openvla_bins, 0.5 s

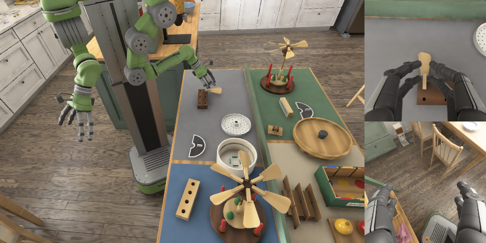R -421 32 802, -32 92 24, -79 -40 47, 126, tips 18 -74 147, 18 74 147, -18 74 147, -18 -74 147. L 179 -233 1260, 62 59 53, -10 72 -69, 15, tips 18 15 146, 18 -15 147, -18 -16 147, -18 15 147. Base. Camera 839, -8 -70 -71

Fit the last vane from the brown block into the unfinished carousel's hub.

128 128 128 128 128 128 255 128 128 128 128 128 128 128 128 128 128 128 128 129 128 129 128 128 128 32 128 128 128 128 128 128 128 128 128 128 128 128 128 128 128
